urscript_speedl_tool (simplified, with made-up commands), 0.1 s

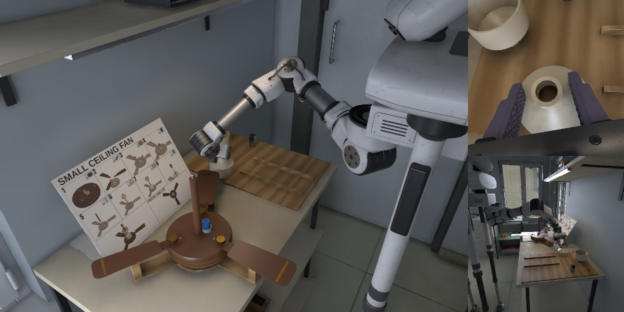R -65 735 1131, 22 66 71, 95 1 -31, 48. Base. Camera 1624, -1 55 84, 100 2 0

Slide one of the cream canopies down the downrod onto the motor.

speedl(in_tool([0.000, 0.000, 0.000, 0.00, 0.00, 0.00]), a=5)
rq_move(236)
set_base([0.000, 0.000, 0.00])
